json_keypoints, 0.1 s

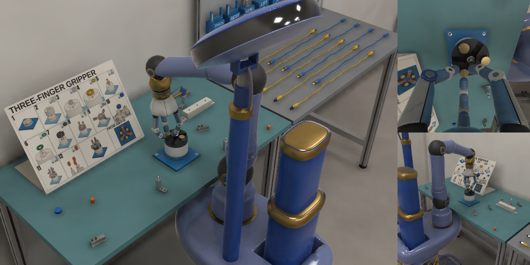R 341 20 113, -6 -7 -100, -86 51 1, 21, tips 0 -18 147, 16 9 147, -16 10 146. Base. Camera -679 967 1170, 54 -58 -61, -73 -68 1
{"arm": {"points": [347.8, 28.3, 232.4, 358.8, 9.0, 112.6, 323.5, 30.1, 113.1], "thumb": [0.0, -18.2, 146.7], "index": [16.2, 9.0, 147.1], "middle": [-16.4, 9.6, 146.5]}, "base": [0.0, 0.0, 0.000]}

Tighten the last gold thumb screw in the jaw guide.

{"arm": {"points": [348.0, 29.2, 231.1, 358.2, 16.5, 110.9, 324.1, 22.7, 112.4], "thumb": [0.0, -14.2, 146.7], "index": [11.7, 6.5, 147.1], "middle": [-13.4, 8.1, 146.5]}, "base": [0.1, 0.0, 0.000]}
